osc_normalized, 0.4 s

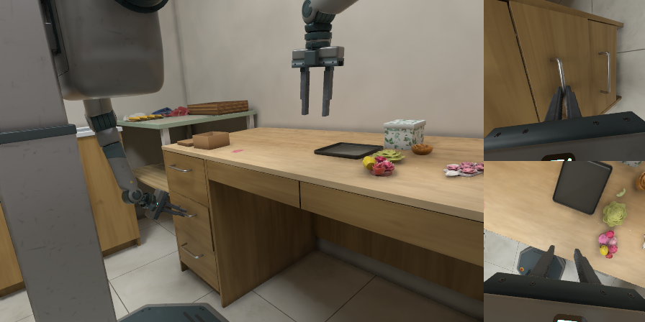R 527 -181 893, 1 8 -100, 17 -98 -8, 50. L 425 510 432, 82 -3 -58, -58 2 -82, 10. Base. Camera -164 -670 962, 62 75 -23, 75 -65 -9

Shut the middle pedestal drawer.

[0.000, 0.000, 0.000, 0.000, 0.000, 0.000, 0.21, 0.058, -0.001, 0.000, 0.000, 0.000, 0.000, 1.00, 0.000, 0.000, 0.000]
